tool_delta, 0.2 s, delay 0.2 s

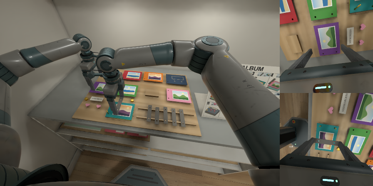R -114 453 341, 1 100 -1, 15 1 99, 109. L -289 468 539, 0 100 0, -15 0 -99, 128. Base. Head 9 47. Camera 530, 0 73 68, 100 0 0

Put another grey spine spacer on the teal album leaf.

R550500496499501500491 L500500500500500500500 B500500500
